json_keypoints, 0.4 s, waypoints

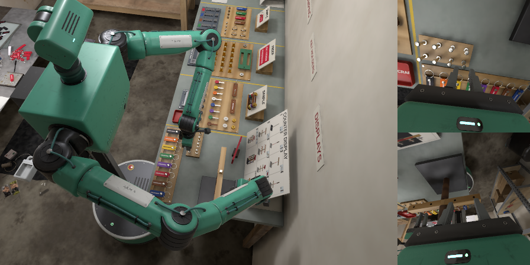R 607 -148 188, -49 0 -87, 1 -100 0, 50. L 388 127 88, 0 0 -100, 0 -100 0, 26. Base. Camera 538 -515 1299, -8 51 -85, 99 17 1
{"right": {"points": [666.4, -147.9, 292.5, 607.1, -113.3, 188.0, 607.6, -183.7, 188.1]}, "left": {"points": [388.0, 127.8, 208.5, 387.8, 104.3, 88.5, 387.6, 150.7, 88.4]}, "base": [0.0, 0.0, 0.000]}

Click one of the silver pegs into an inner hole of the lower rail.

{"right": {"points": [650.3, -147.4, 254.2, 591.4, -112.8, 149.4, 591.8, -183.3, 149.6]}, "left": {"points": [387.5, 127.6, 208.4, 387.5, 104.1, 88.5, 387.3, 150.6, 88.4]}, "base": [0.1, -0.1, 0.000]}
